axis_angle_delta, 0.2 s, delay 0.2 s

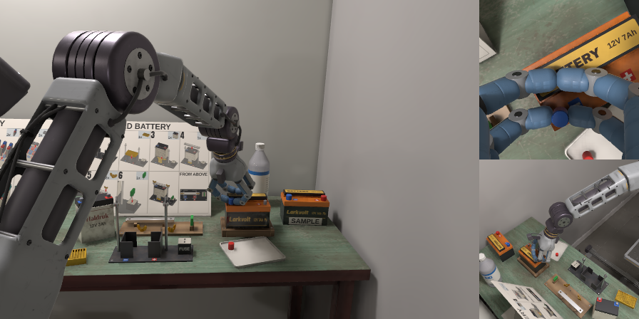R 662 654 95, 21 40 -89, 88 -47 0, 0, tips 18 -8 130, 18 5 130, -18 14 131, -18 -13 131. Camera 565 -303 454, 11 96 -25, 99 -10 4

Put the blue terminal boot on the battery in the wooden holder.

position: 0.0 0.0 0.0; gripper: 2.0; thumb: 0.0 -1.0 0.0; index: 0.0 1.2 0.1; middle: 0.0 0.5 0.0; ring: 0.0 -0.5 0.0
